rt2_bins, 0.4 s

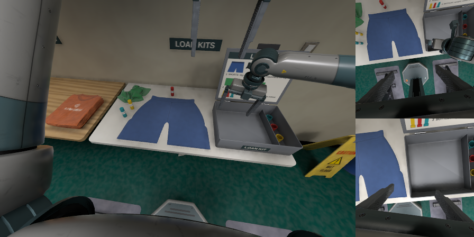R 604 -228 277, 15 0 -99, -25 -97 -4, 128. L 519 -62 575, 0 0 -100, 0 -100 0, 128. Base. Head 7 49. Camera 134 8 710, 65 8 -75, 12 -99 0

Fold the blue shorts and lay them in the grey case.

0 127 128 129 128 128 128 0 127 128 129 128 128 128 0 135 128 130 128 128
